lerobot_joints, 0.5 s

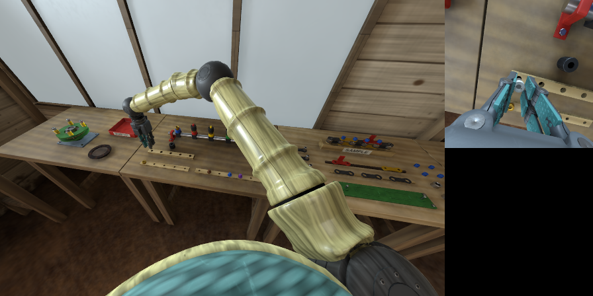R joints 107 0 47 61 129 65 80, 906 105 76, 0 0 -100, -56 -83 0, 19. Torso joints 663. Head -22 43. Camera 127 -31 667, 67 -28 -69, -38 -93 0
{"j1.pos": 107.2, "j2.pos": -0.3, "j3.pos": 47.3, "j4.pos": 61.1, "j5.pos": 129.2, "j6.pos": 64.8, "j7.pos": 79.6, "grip.pos": 17, "t1.pos": 663.3, "pan.pos": -22.3, "tilt.pos": 43.3}

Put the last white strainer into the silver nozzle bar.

{"j1.pos": 111.6, "j2.pos": 3.9, "j3.pos": 48.0, "j4.pos": 60.6, "j5.pos": 131.1, "j6.pos": 69.8, "j7.pos": 74.3, "grip.pos": 13, "t1.pos": 662.4, "pan.pos": -22.3, "tilt.pos": 43.2}
